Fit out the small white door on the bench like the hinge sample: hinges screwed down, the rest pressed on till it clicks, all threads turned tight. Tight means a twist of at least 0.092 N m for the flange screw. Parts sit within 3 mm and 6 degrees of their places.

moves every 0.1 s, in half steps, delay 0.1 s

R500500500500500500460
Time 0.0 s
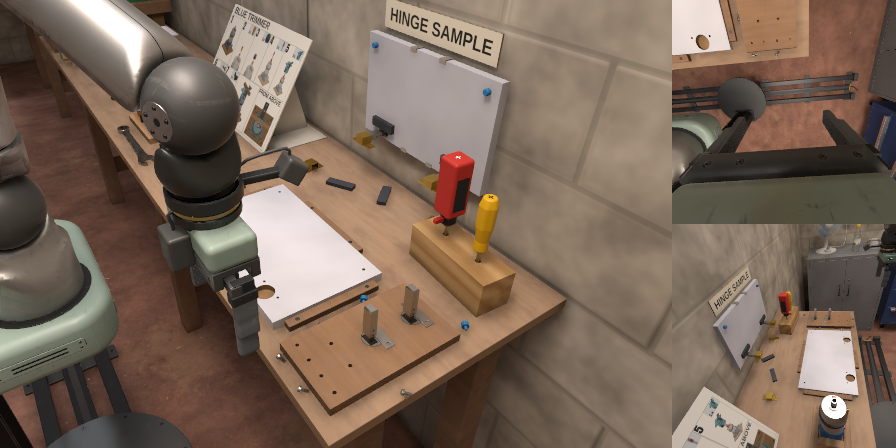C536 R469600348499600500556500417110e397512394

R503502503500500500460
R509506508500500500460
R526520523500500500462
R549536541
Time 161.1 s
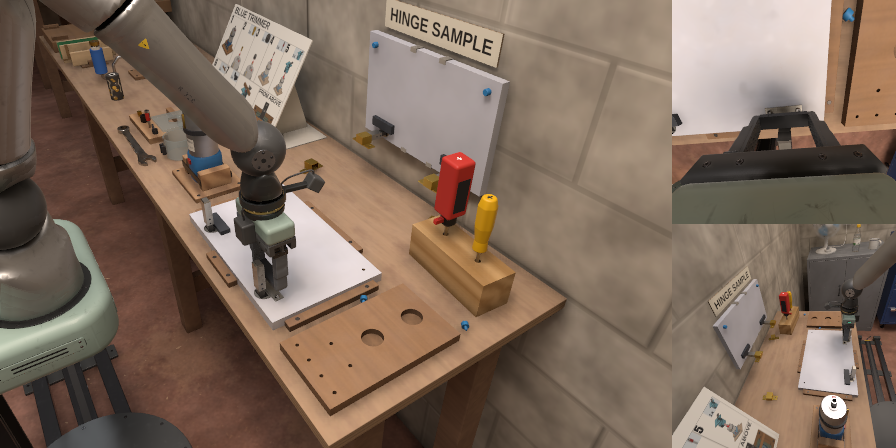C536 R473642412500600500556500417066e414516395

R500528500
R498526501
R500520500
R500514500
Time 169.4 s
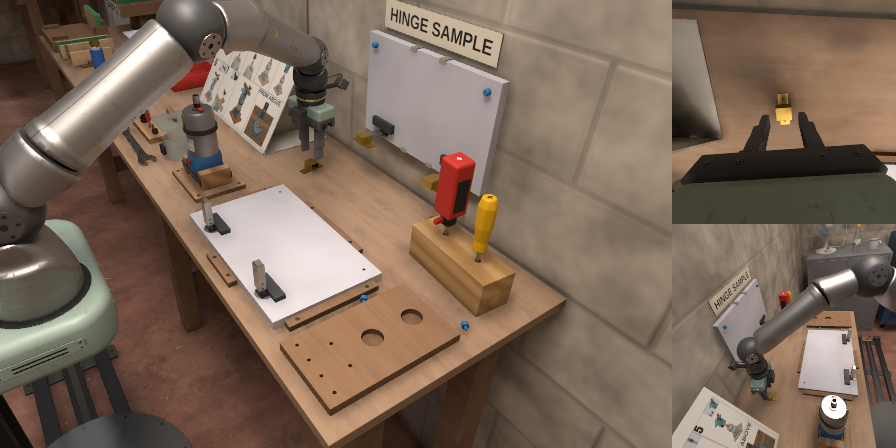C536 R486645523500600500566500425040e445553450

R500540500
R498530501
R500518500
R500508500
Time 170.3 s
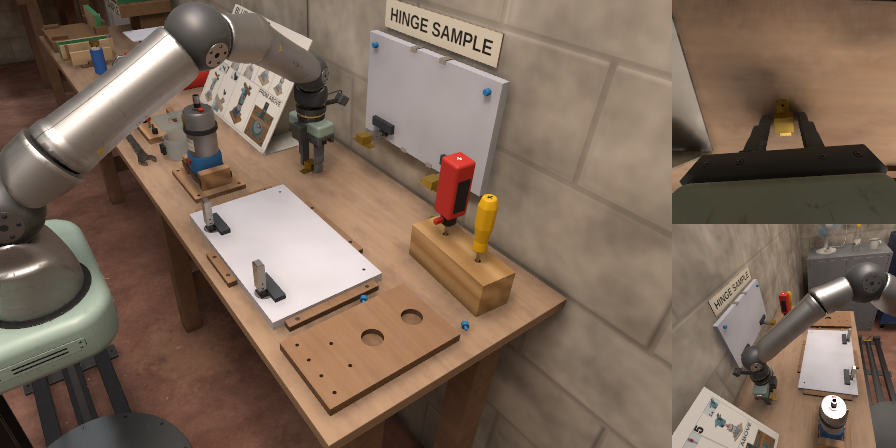C536 R486654523500600500566501425040e447557451

hold
hold
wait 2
R500496500
R499490498e504498492
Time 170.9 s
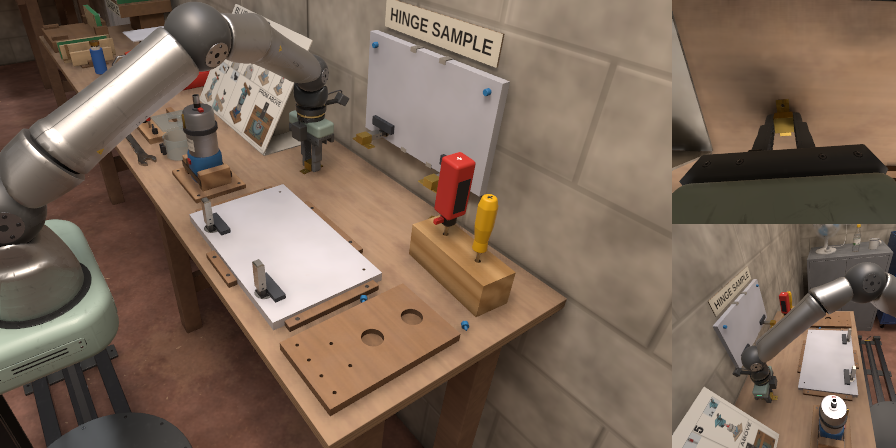C536 R486654523500600500566501425025e447557451

R498474494500498500500
R498460486500496500500
R491460459500492500500
R483472430500484500500
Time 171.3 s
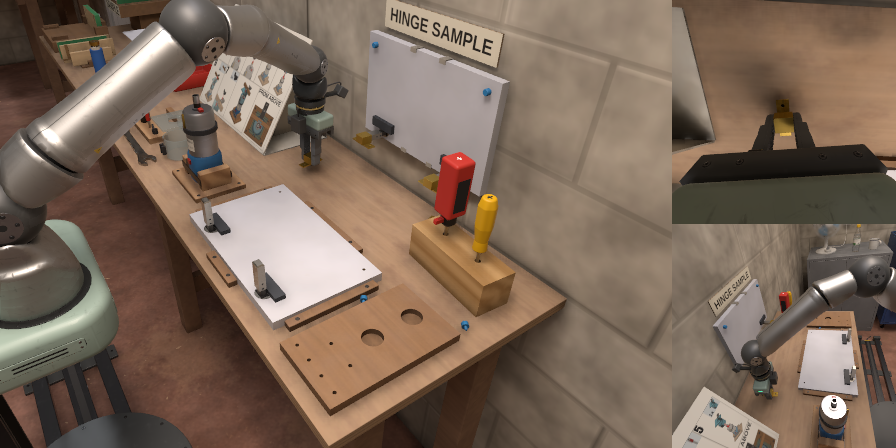C536 R485648521500600500568500426025e446554449

R479484404500478500500
R474494389498476501500
R472498383498476501500
R472498383500474500500
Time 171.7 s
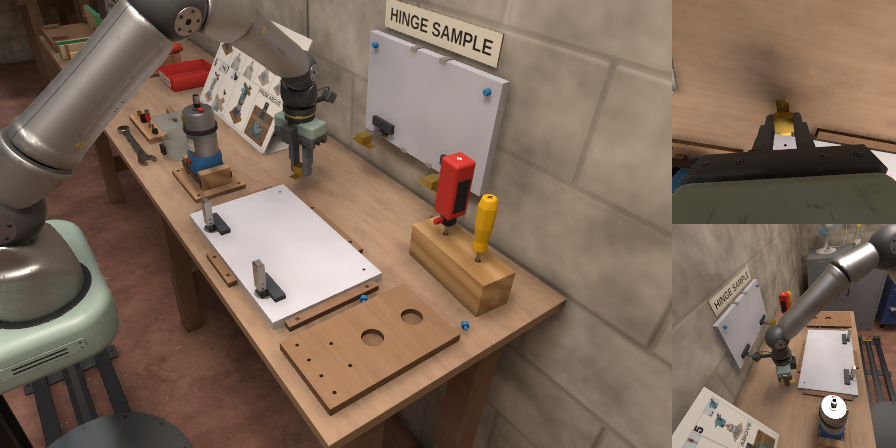C536 R480645499500600500579500438025e443540434

R474500380500474500500e475454418
R472500381500474500500
R473500385498476501500
R475500390498476501500
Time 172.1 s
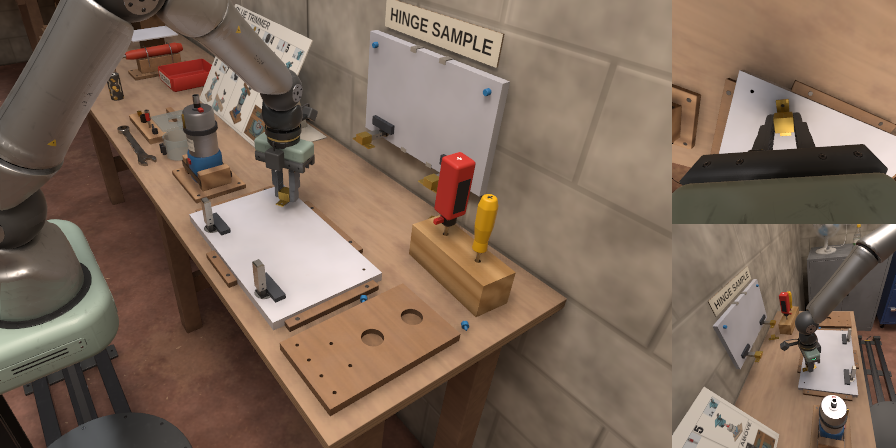C536 R474645473501600501589500455025e436529416

R480508408500480500500
R485514433500486500500
R493520465498492501500
R498520488
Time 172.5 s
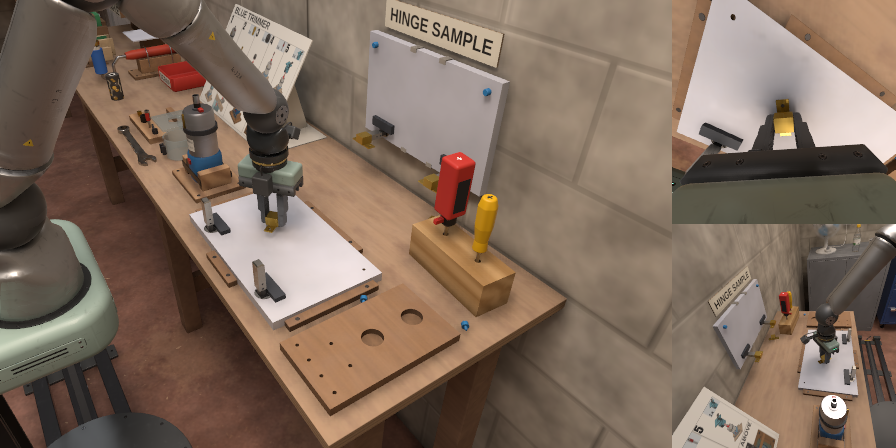C536 R470647455500600500595500468025e430524405

R499514498
R500506500
hold
hold
R500500500502500499510
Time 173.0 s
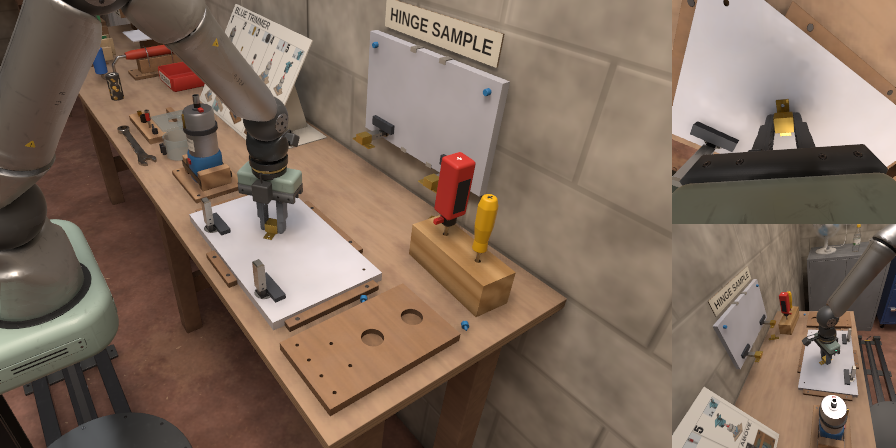C536 R470649454500600500595500468025e431525406

hold
R500500500500500500500
hold
hold
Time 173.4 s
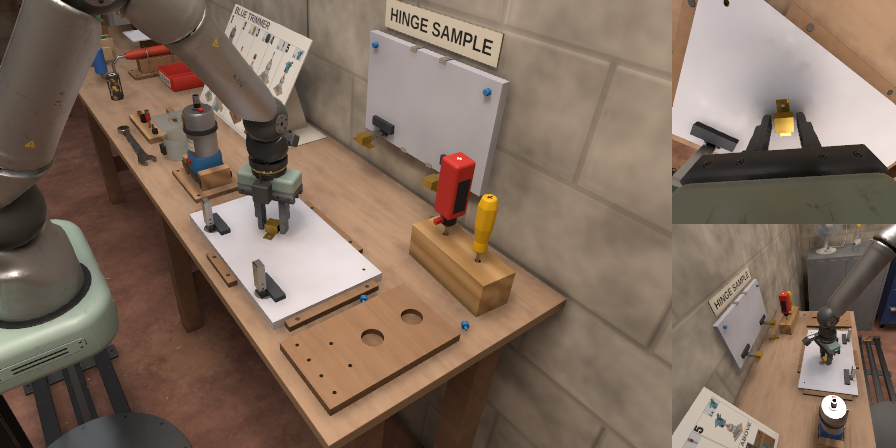C536 R470649454500600500595500468035e431525405

hold
R500496500
R500490500500502500500
R500480500502510499500
R501472502506520498500
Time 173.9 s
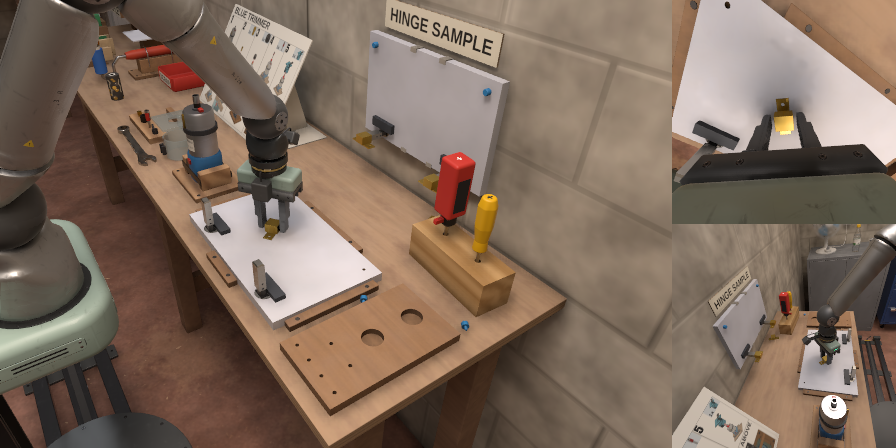C536 R470648454500600500594500467035e430524405

R502476499513536494500
R502484499516552491500
R502488499517562488500
R502490499517564486500
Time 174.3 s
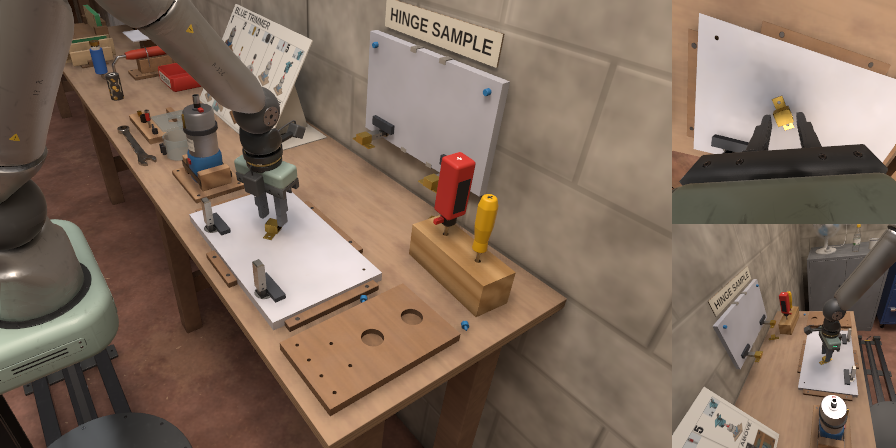C536 R470643454507599509579500439035e423520405

R501490497514566485500
R502490499511564482500
R503492501508562480500
R503492501507558483500
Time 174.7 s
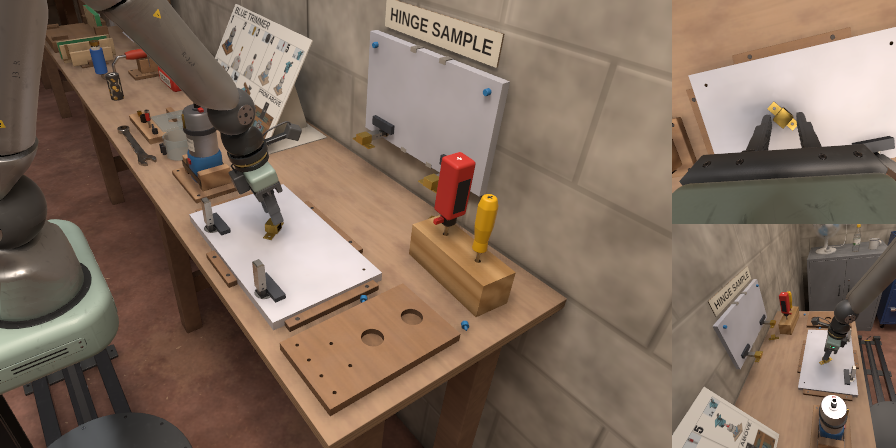C536 R471641454525596511541499409035e412515411

R500492500505556484500
R499494498503554482500e472498536
R500494500501554483500
R502492499498556482500
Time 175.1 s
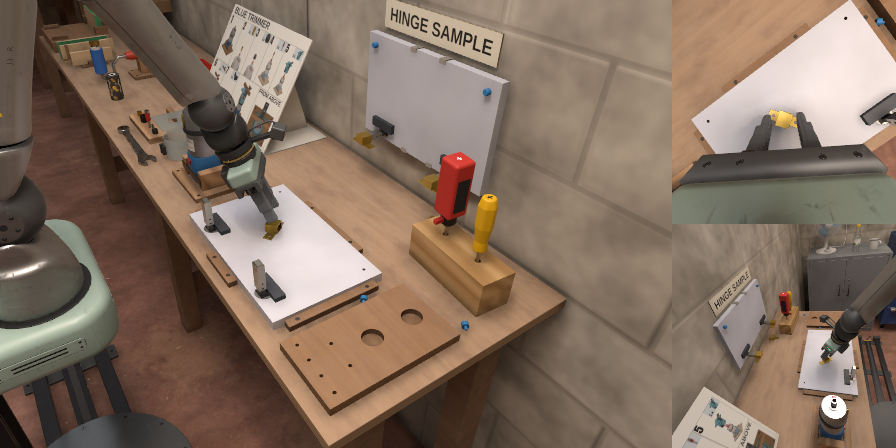C536 R471640454540592500500500400035e404514420

R503492501497550484500
R502494499498532488500
R501498497498516494500
R500500500499506498500
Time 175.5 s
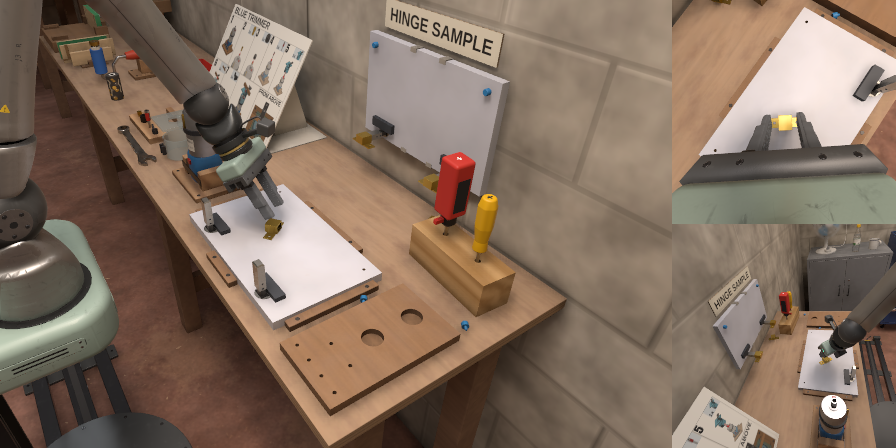C536 R471638454548587485470500405035e402515426

R501502502500502500500
R498500501
hold
R500500500
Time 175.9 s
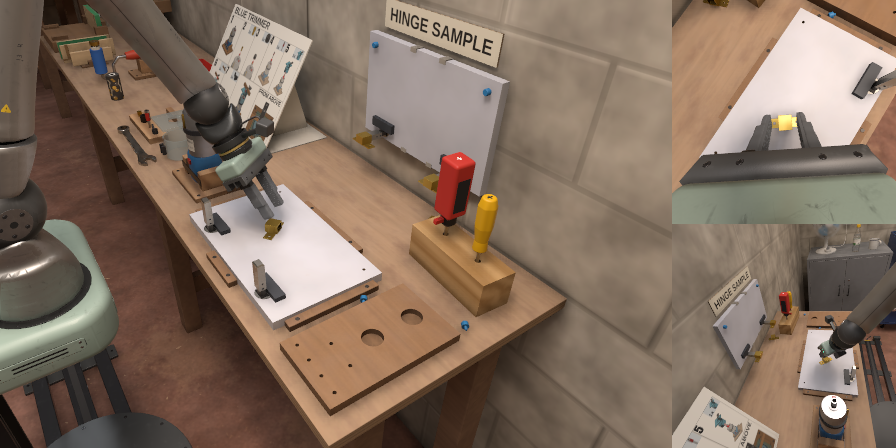C536 R471638454548587484468500405035e402515427

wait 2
R500504500
R502512499
R501526497
R501540497
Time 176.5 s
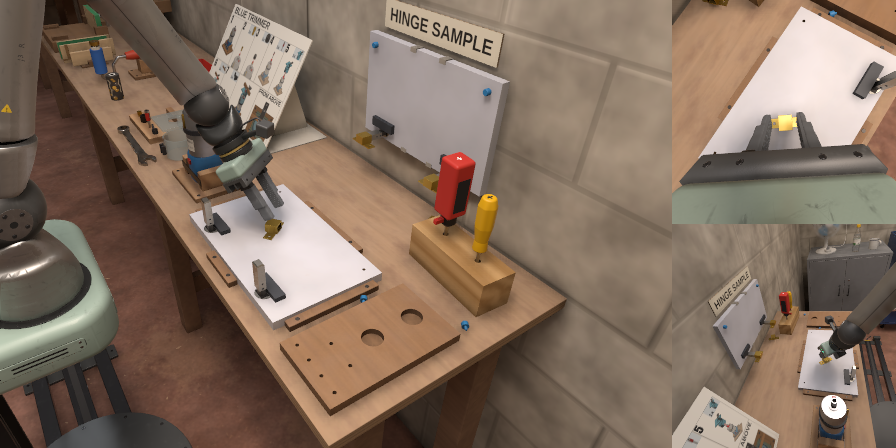C536 R471639454548587484468500405035e403516428

R502540499
R500530500
R500518500
hold
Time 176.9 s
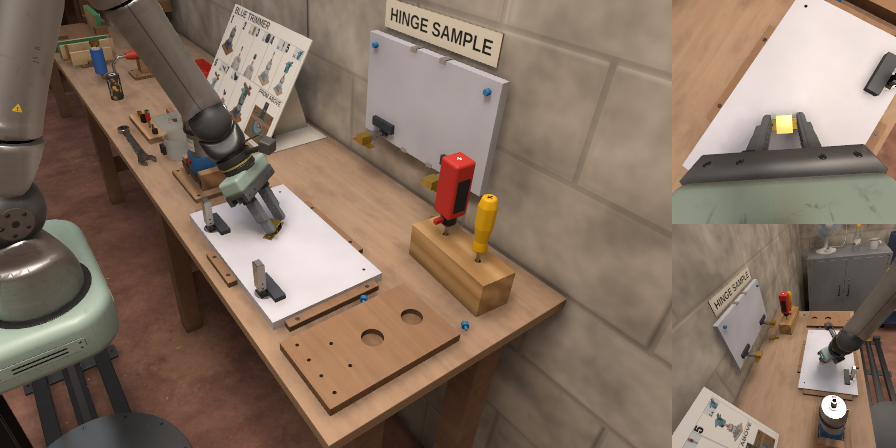C536 R472647454548587484468500405035e407519434

R500502500
hold
hold
hold
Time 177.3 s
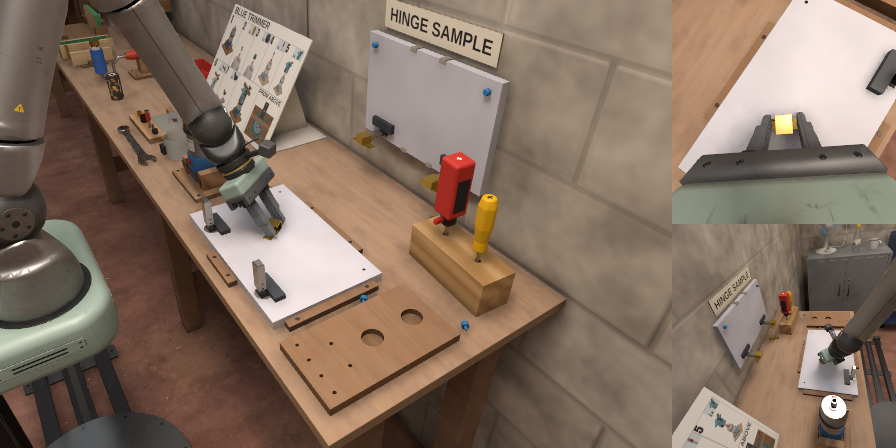C536 R472648453548587484468500405035e408519435

R500500500501500502465
hold
R500500500500500500500
hold
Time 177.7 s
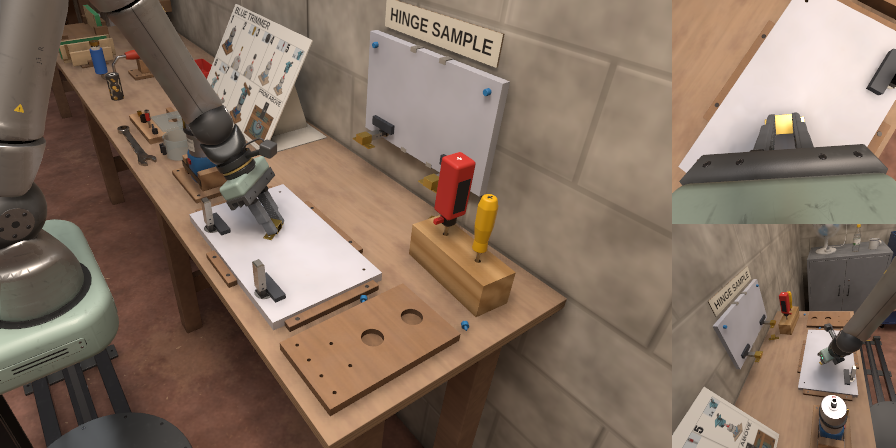C536 R472648454547587485468500405022e408519434

hold
hold
R499496498
R499490498
R498474501501498502500
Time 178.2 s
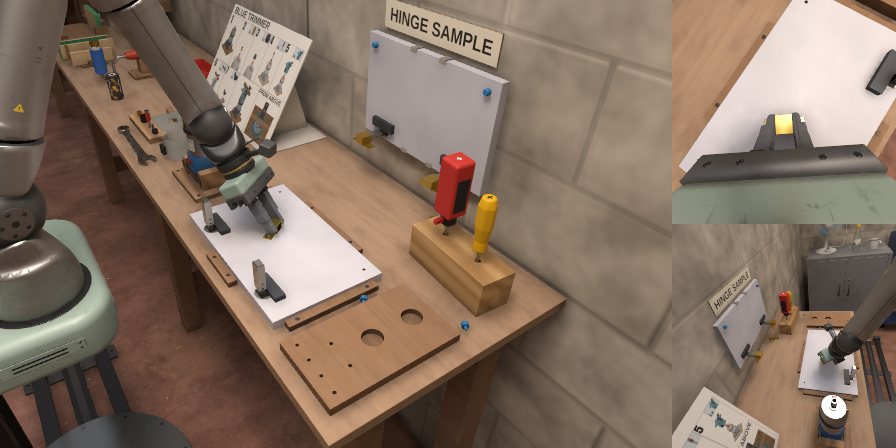C536 R472648453547587484468500405022e408519434

R496460501502496506500
R487458500504490518500
R477464499507482529500
R473472500510478537500
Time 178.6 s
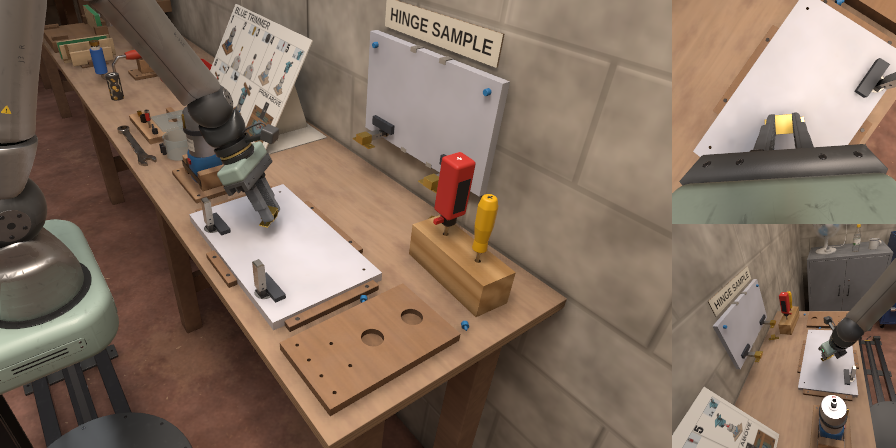C536 R469640453539591489474499403022e404515426

R470482504507476542500
R468488504507474546500
R461488502505468553500
R454484502503464560500e551514481
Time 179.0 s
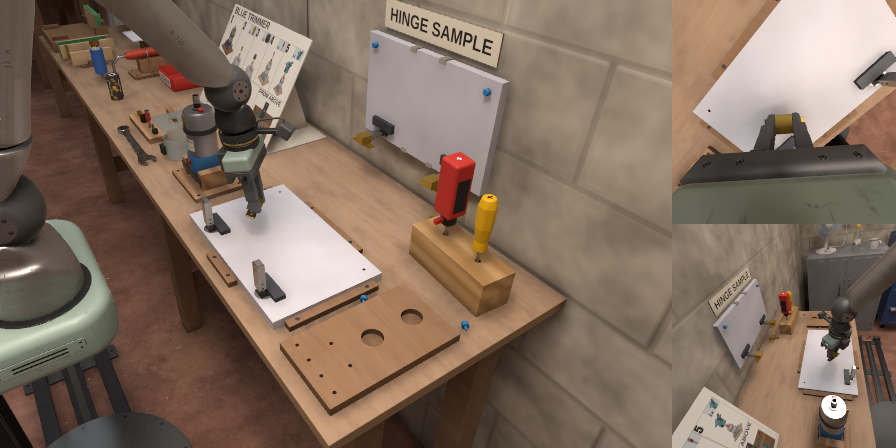C536 R462636454509600498493499400022e404514416

R453484505499464561500
R453484503495464563500
R453484503489464563500
R452484501484464562500
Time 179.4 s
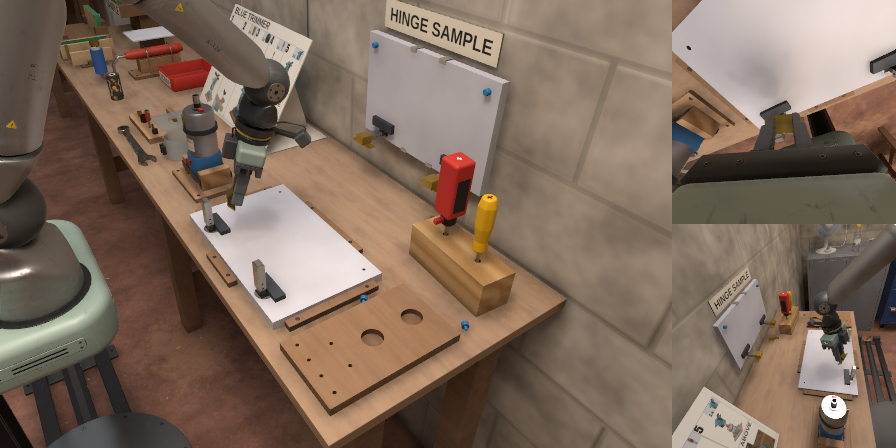C536 R452632454465593493520500402022e416518415

R452484501479464559500
R454484500476464556500
R458488499475466552500
R464492499476472543500
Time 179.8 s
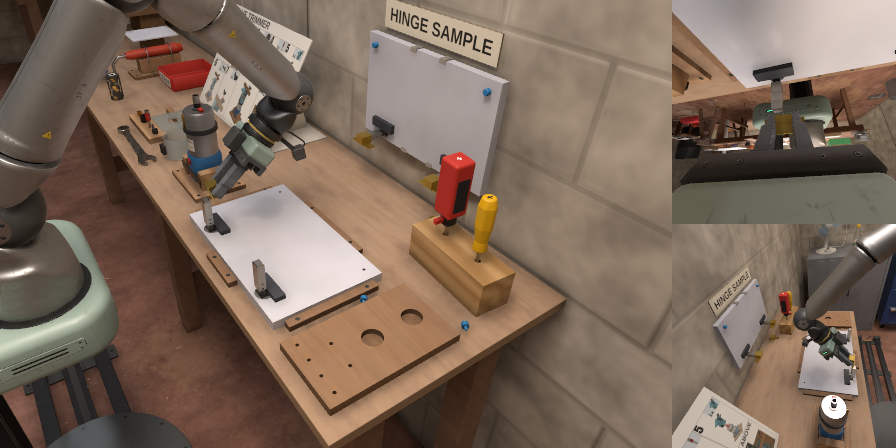C536 R442628454434567466546500411022e433528422

R477498501483482526500
R487504500492492513500
R494506500
hold
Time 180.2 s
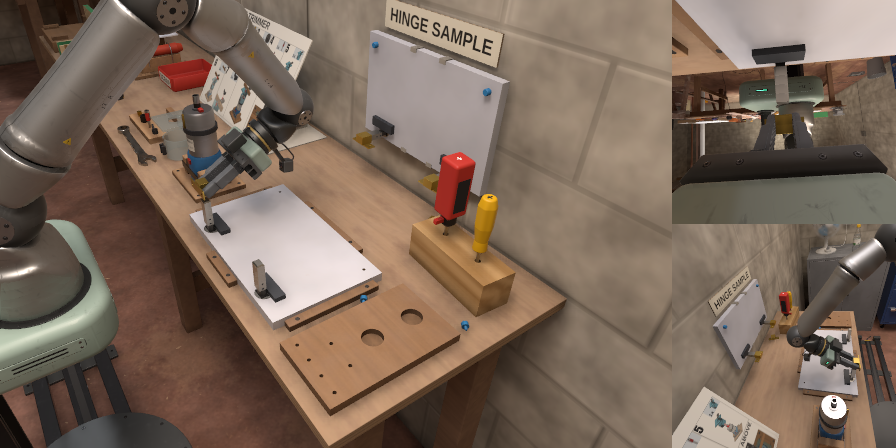C536 R437628454428550452556500417022e441537429

R500502500
hold
R500500500500498500500
R500500500
hold
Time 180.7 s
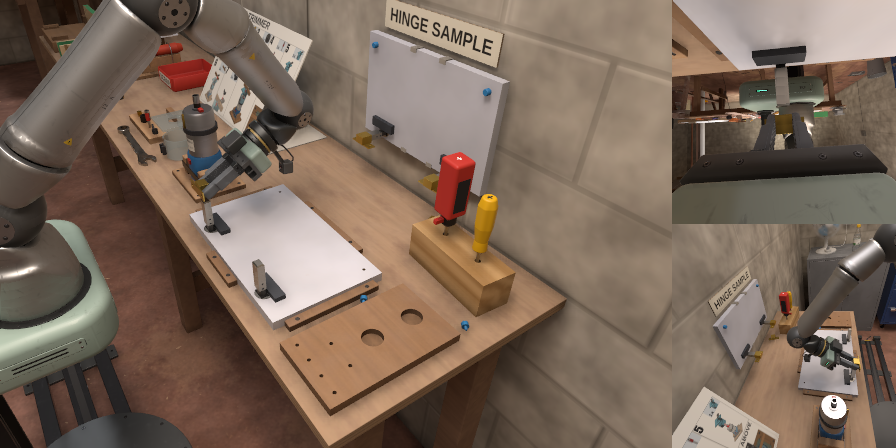C536 R437628455428550451556500417022e441537429

hold
R500502500500502500500
R500504500
R502510499498504501500
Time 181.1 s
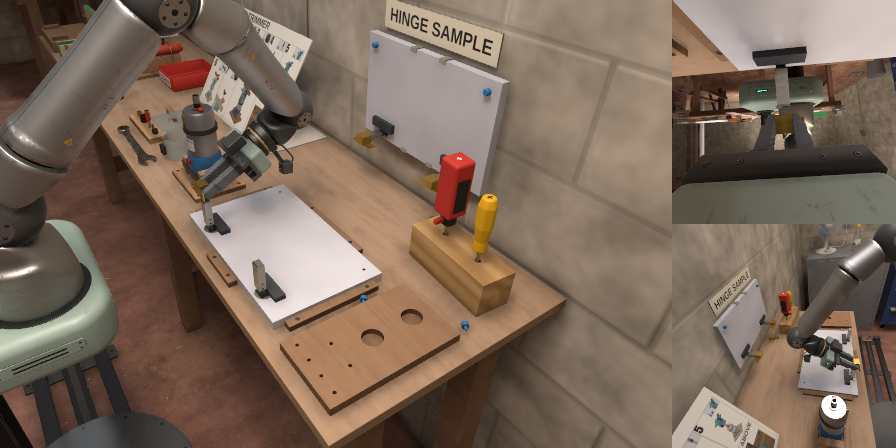C536 R437629455428550452556500417022e441537429

R502516499498506501500
R502522499499504503500
R500524500
R500522500
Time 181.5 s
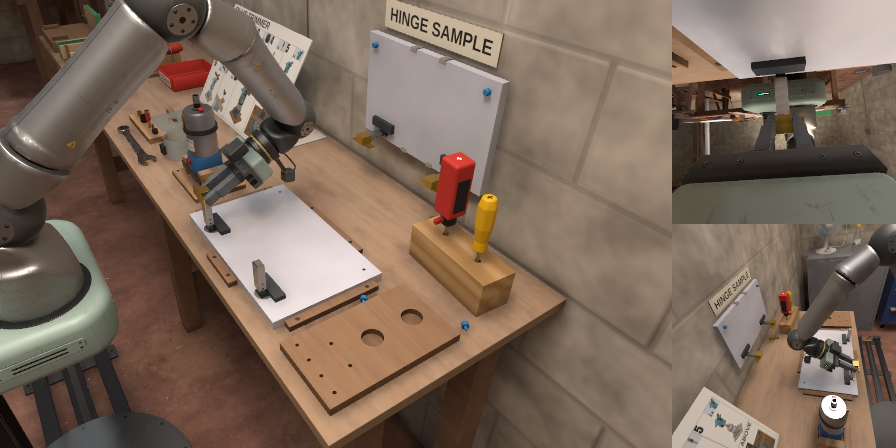C536 R438633454426549453554500416022e444539430

R500522500
R500518500
R500512500
R500506500
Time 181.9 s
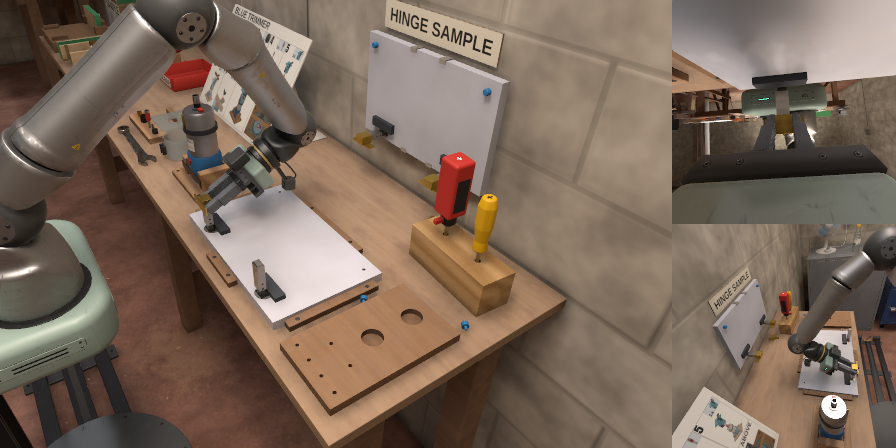C536 R438637454426548453554500416022e446542431

R500504500
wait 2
R500504500
R500506500
R500508500
R500512500
R500518500
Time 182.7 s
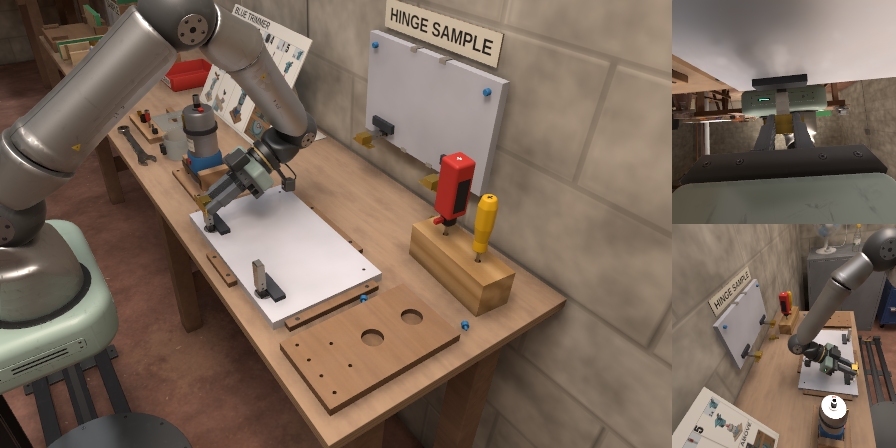C536 R438637454426548453554500416022e446543431

R500520500
R500520500
R500520500
hold
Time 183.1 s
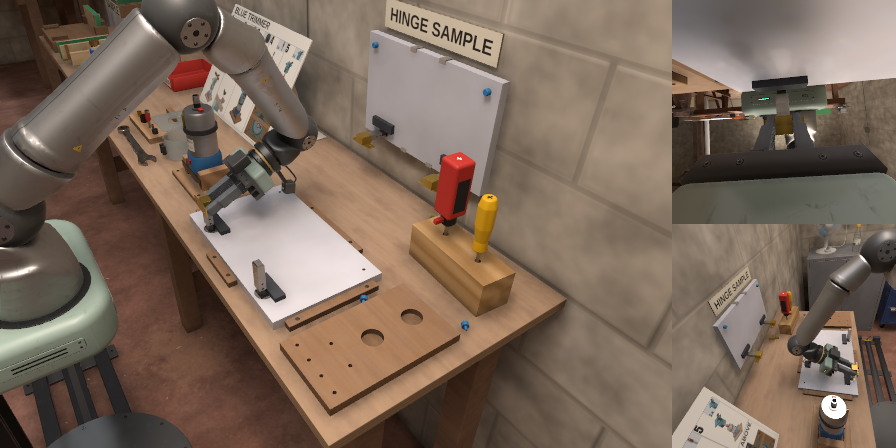C536 R438638454425546452554500416023e447544432

hold
R500516500
R500514500
R500508500
R500500500
R500498500
R500496500
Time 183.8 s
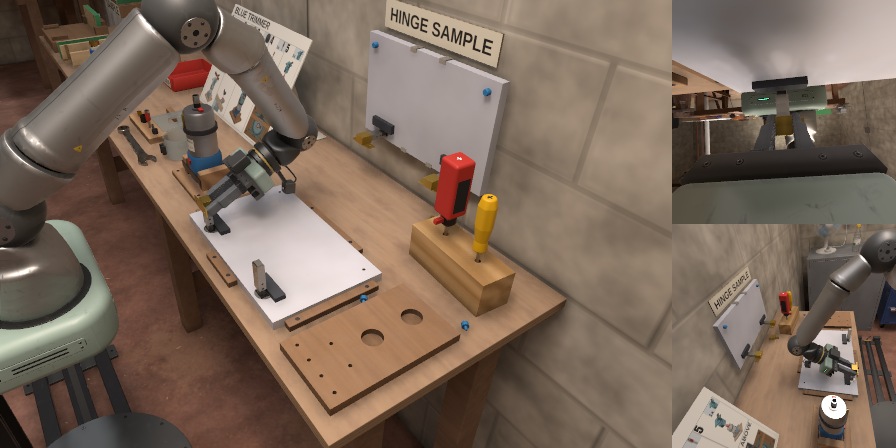C536 R438638454426547453554500416022e447544432

hold
hold
hold
R500498500499502498510
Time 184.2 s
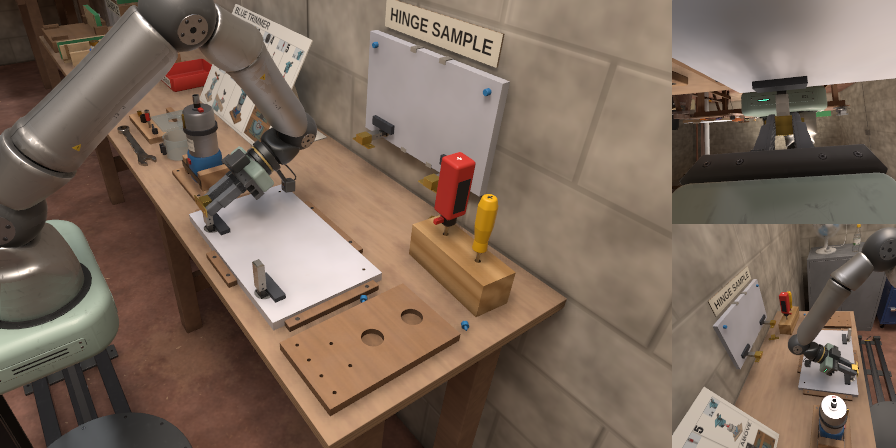C536 R438638454426548453554500416022e446543431

R500498500499502498509
hold
hold
hold
R500500500
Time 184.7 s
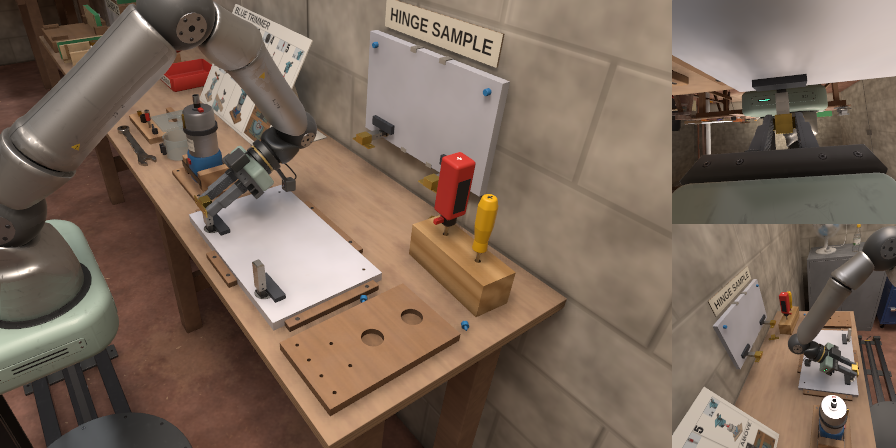C536 R438637454426549453553499415031e446542431

Re504502494
hold
hold
R503498501
R505492503500498500500
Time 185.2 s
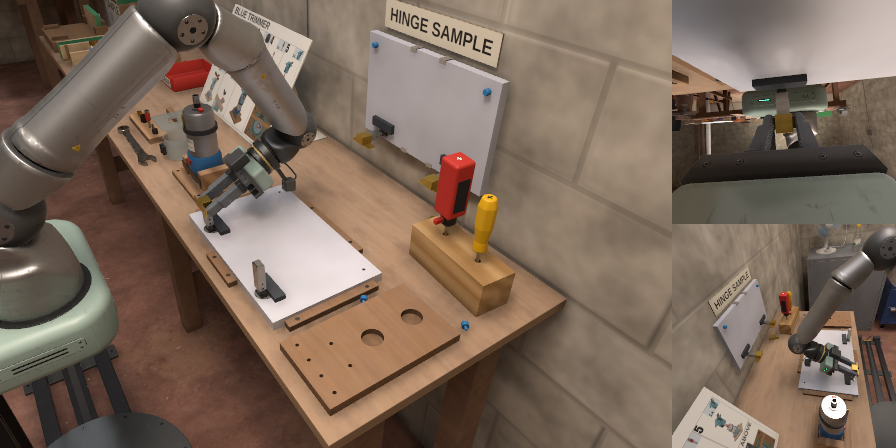C536 R438637454426549454553500415031e446543430

R518480509500496500500
R534470514502490499500
R561476512502472499500
R582488507502452499500
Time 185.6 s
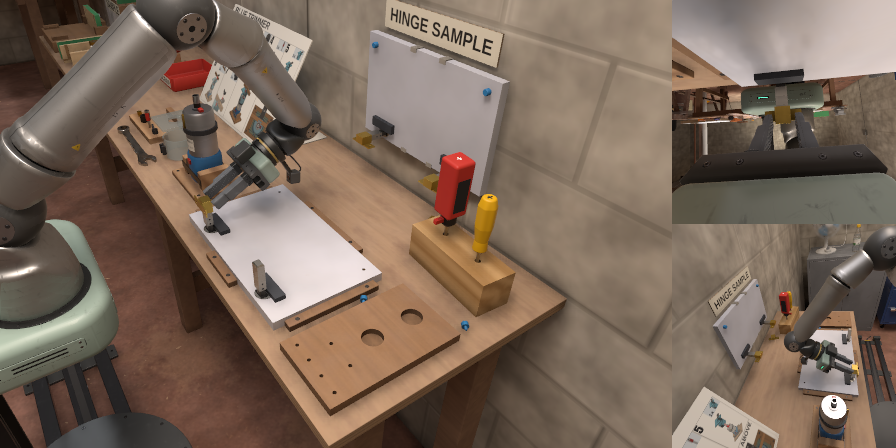C536 R442633456428549451556500417031e446542431

R596502504501438497500
R604510502503428497507
R608514501504424499500
R609514500502424499500
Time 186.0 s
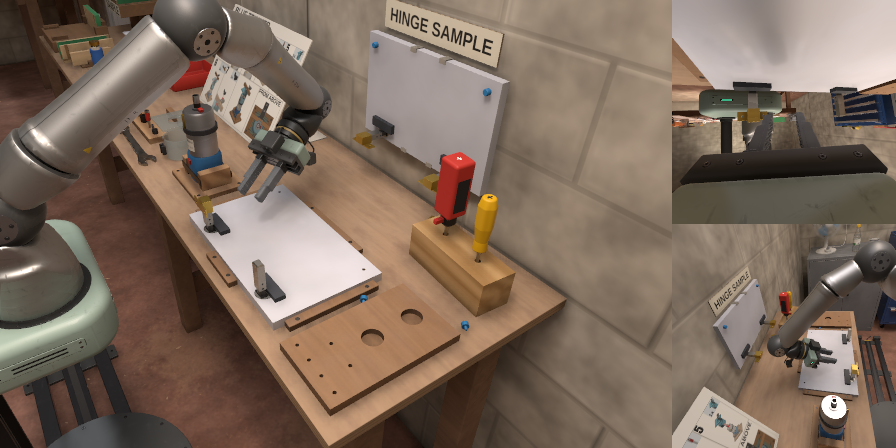C536 R462633457456551426586500449038e448549439

R609514500503424497500
R609514500503424497500e500500500
R609512500504422499500
R609514500504422501500
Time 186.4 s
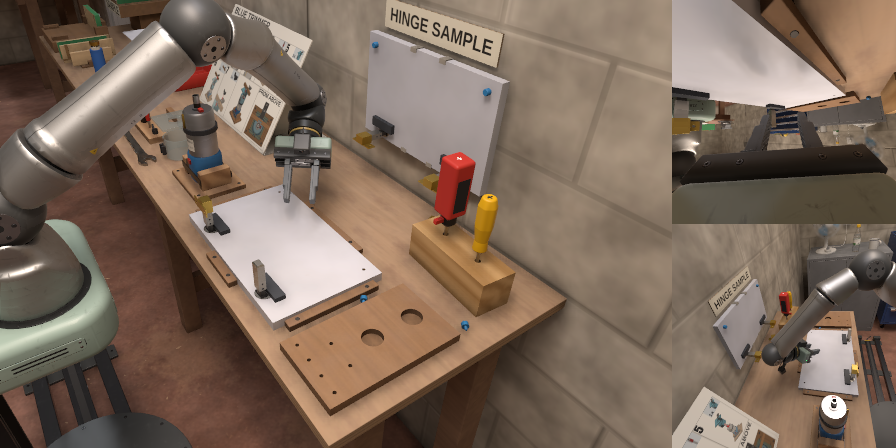C536 R486635458502553415600500502038e449552443

R609512500504424501500
R610512502504424501500
R610514502504424501500e503478453
R606514503503428501500
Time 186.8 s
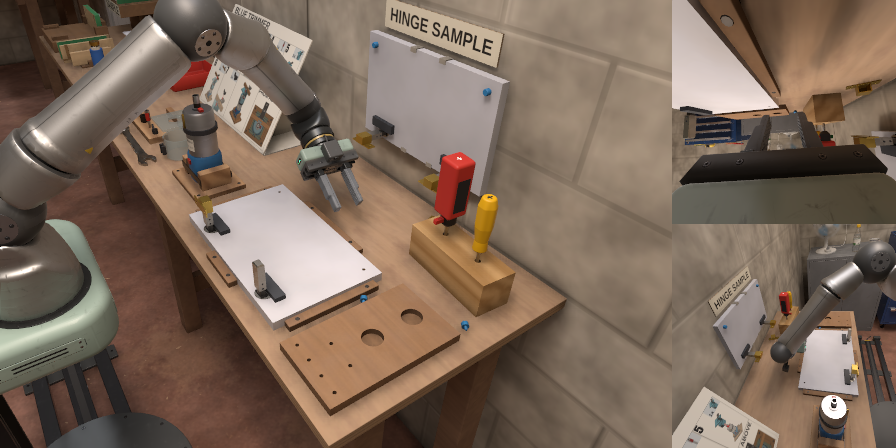C536 R510638458546556431583500556038e448548438

R594516509503440501500
R580516518503456501500
R566518527501476502500
R555520533
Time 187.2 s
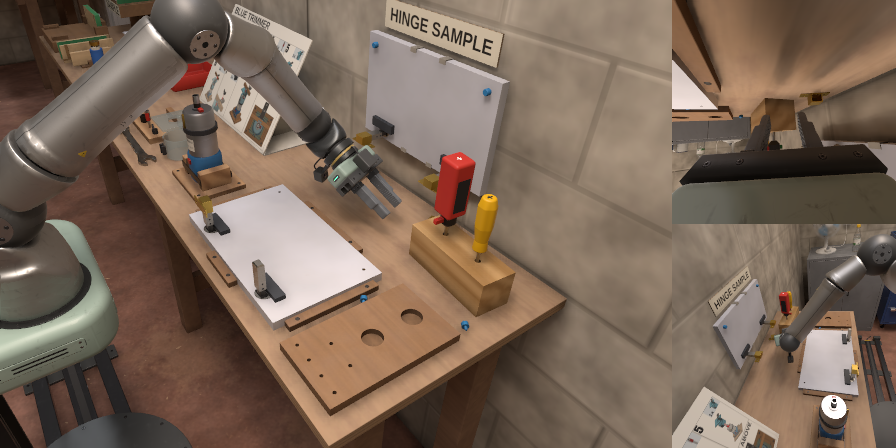C536 R531641460570557457552500585038e450547430

R547520535e526544515
R542518531502498499500
R528512520
R513504513
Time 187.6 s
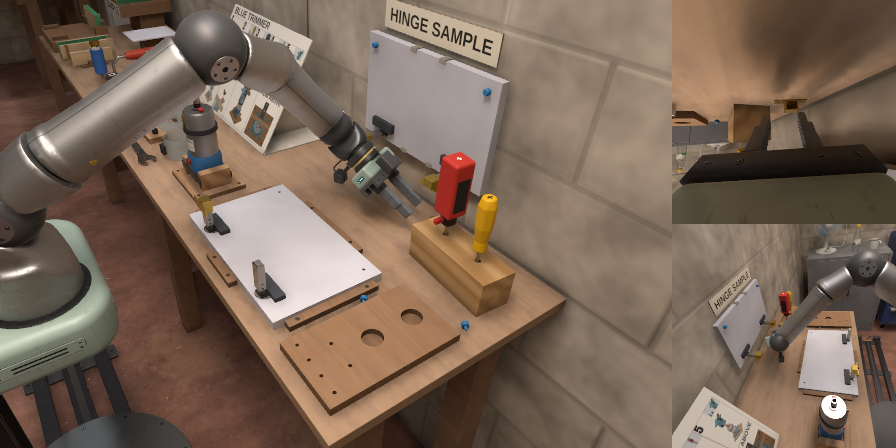C536 R542645467571558460549500587038e456556433

hold
R502502499
hold
R500500500
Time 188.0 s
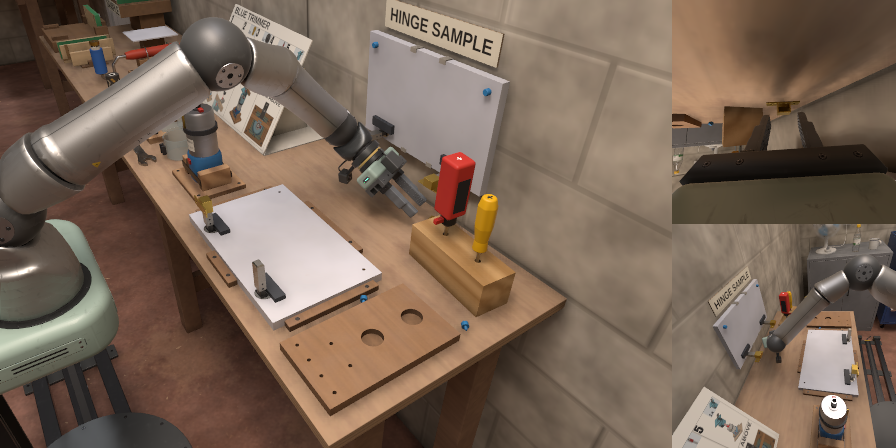C536 R543646468572558460548500587038e456558434

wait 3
R502502499
R505504496
R514508491500502500500
R521512487500504500500
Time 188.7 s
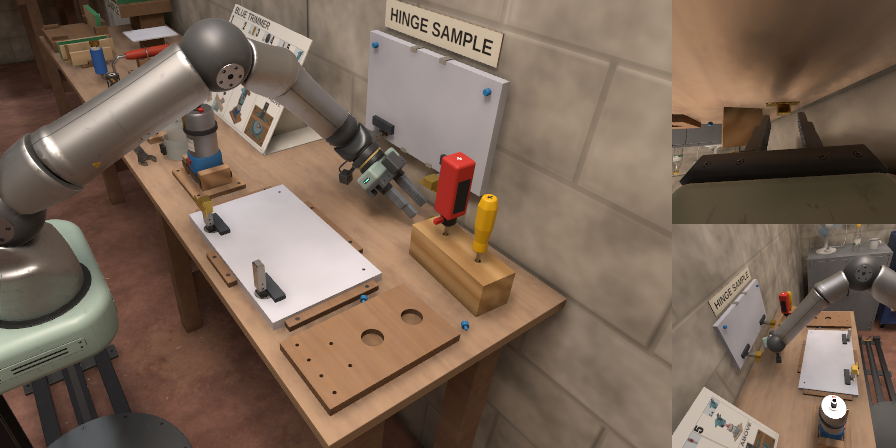C536 R544646468572558461548500588038e457558434

R523516486500504500500
R523516486500504500500
R522512489
R518512490
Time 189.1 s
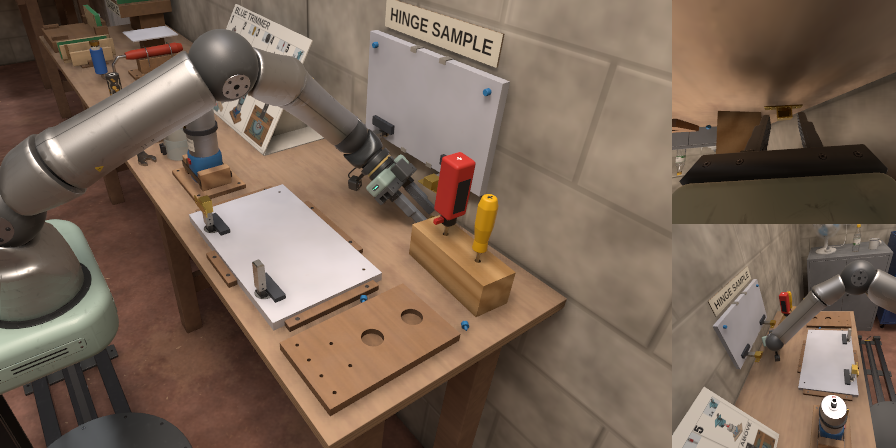C536 R549649465570558458551500586038e459562434

R516508491
R514508491
R511506494
hold
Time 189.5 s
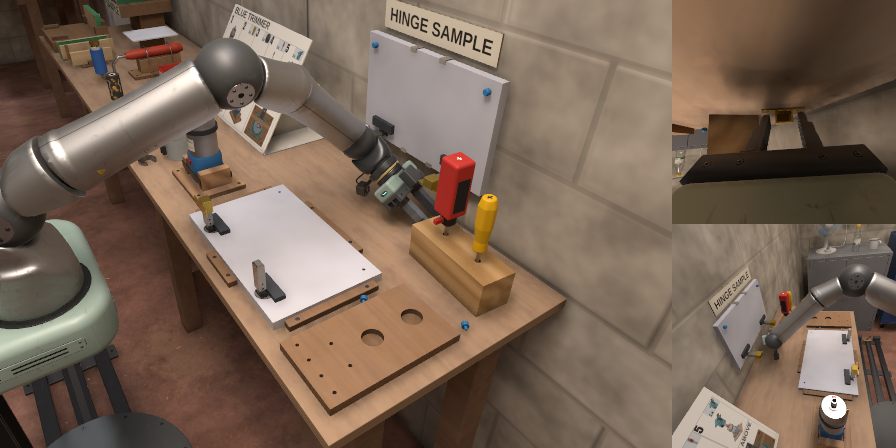C536 R552651463570558458551500586038e460565434

hold
hold
R500500500500500500462
hold
hold
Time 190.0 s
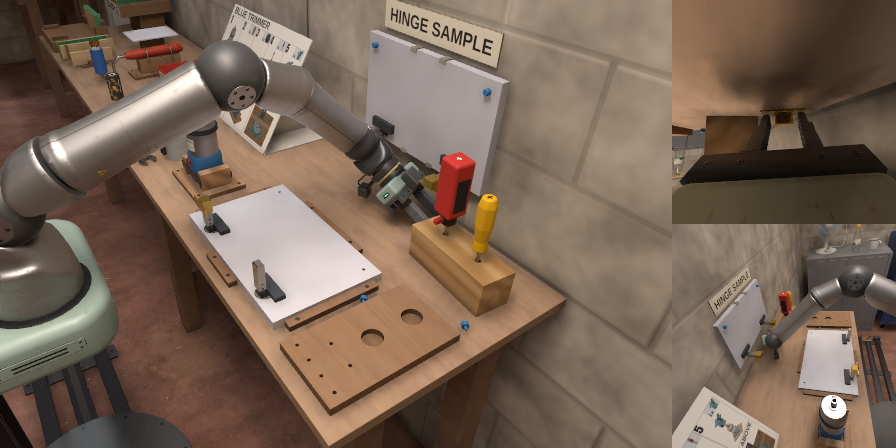C536 R553652463570558458551500586036e461565434

hold
hold
hold
R498498501
R496496501
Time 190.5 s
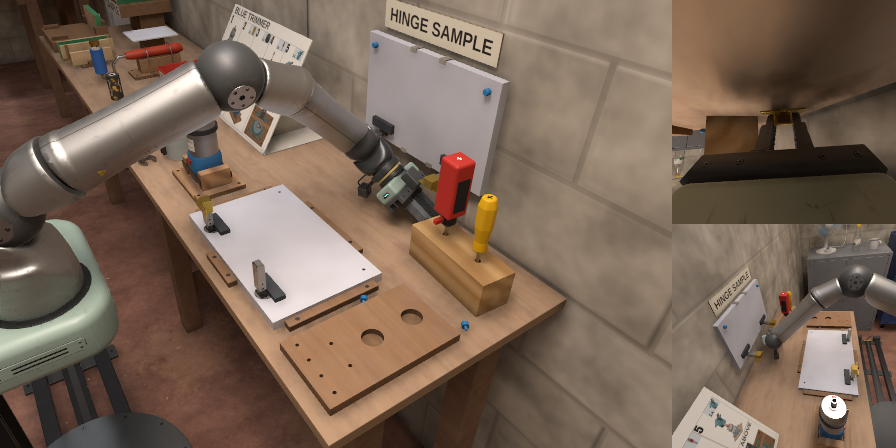C536 R553652463570558458551500586022e461566434

R487488506
R476482510
R463478510e486472496
R453476505e483466493
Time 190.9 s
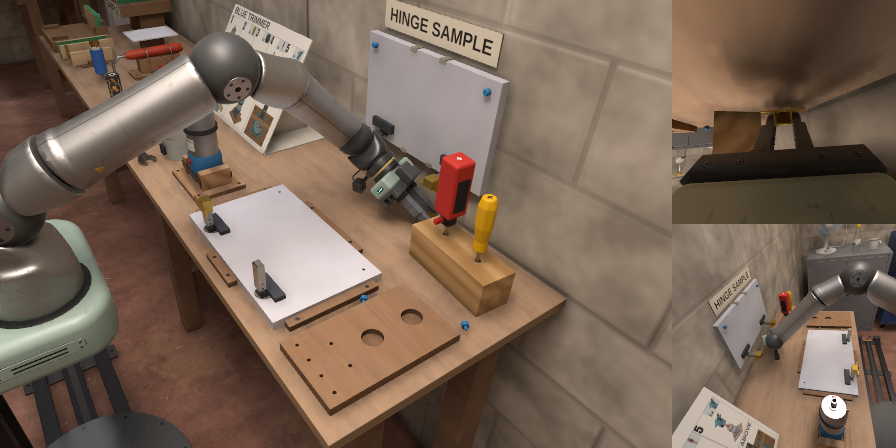C536 R549649464570558458551500586022e459563434

R446474488e477454487
R438476472498504501500e473448481
R431480462498514501500e474454485
R424484460500526500500e477464495
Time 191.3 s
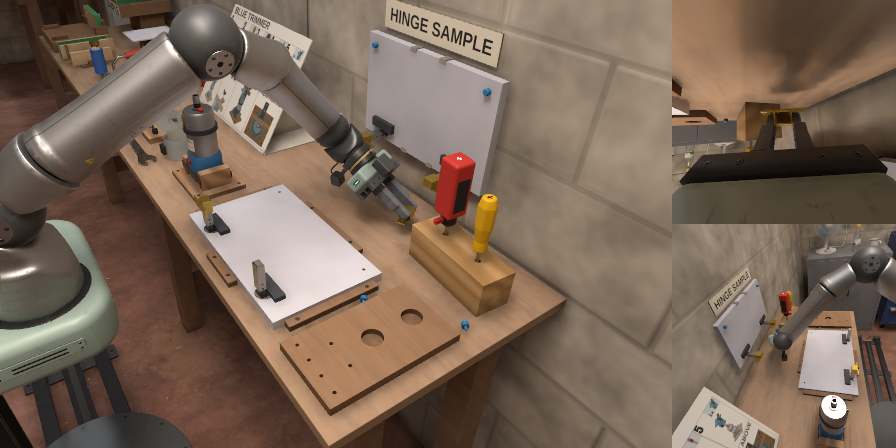C536 R536643461570557457553500585022e454553431

R413492459501544502500e484482507
R405498459501562502500e494500519
R400502463498570501500e500510521
R398502464498572501500e504514518
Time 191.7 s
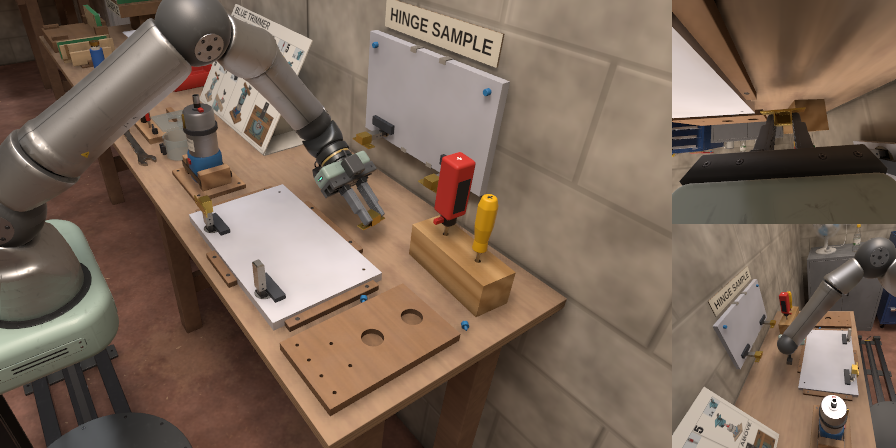C536 R517642452550558435580499561022e451548432

R399502461499574503500e504512507
R399502461501574502500e508508498
R400502463500574500500e509504489
R404504464498570501500
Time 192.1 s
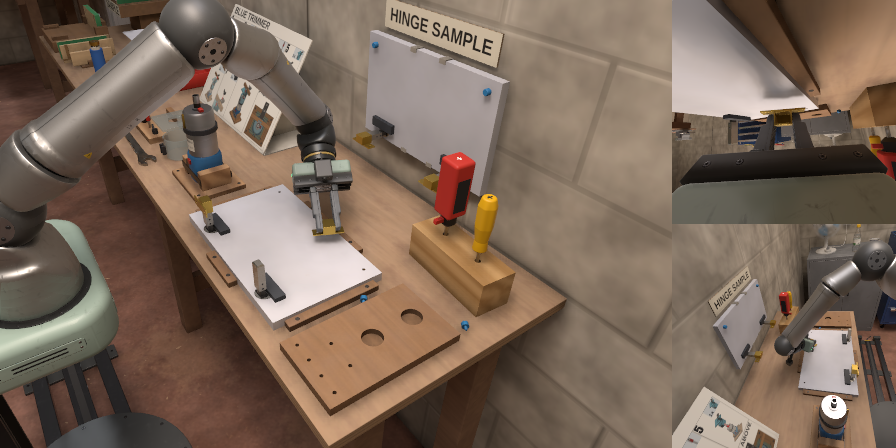C536 R495642443510558419599499511022e451550433

R423512470499556503500
R446518482501540502500
R470522491501524502500
R491520497
